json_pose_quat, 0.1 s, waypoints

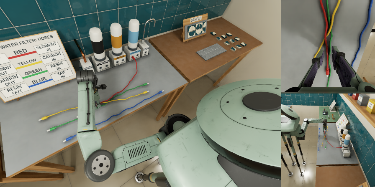R 618 259 897, -1 1 -100, -100 -9 1, 24. Base. Camera 195 289 1616, 42 -36 -83, -52 -84 11
{"arm": {"position": [0.618, 0.259, 0.897], "rotation": [0.002, -0.738, 0.675, 0.006], "gripper": 0.024}, "base": [0.000, 0.000, 0.000]}

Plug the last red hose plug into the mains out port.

{"arm": {"position": [0.621, 0.241, 0.872], "rotation": [0.000, -0.739, 0.674, 0.002]}}
